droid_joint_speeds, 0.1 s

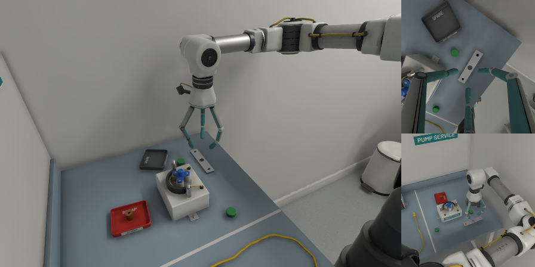R joints 79 35 -83 87 -100 90 0, 548 -100 92, 1 0 -100, -62 -78 -1, 57, tips 0 -35 199, 30 18 199, -30 18 199. Torso joints 442. Base. Camera 296 476 550, 34 -76 -56, -91 -41 0

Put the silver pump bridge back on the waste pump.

[-0.12, 0.01, -0.05, -0.06, -0.09, -0.14, -0.05, 0.67, 0.000, 0.000, 0.000, 0.000, 0.000, 0.000, 0.000, 0.000, 0.000, 0.000, 0.000, 0.000, 0.00]
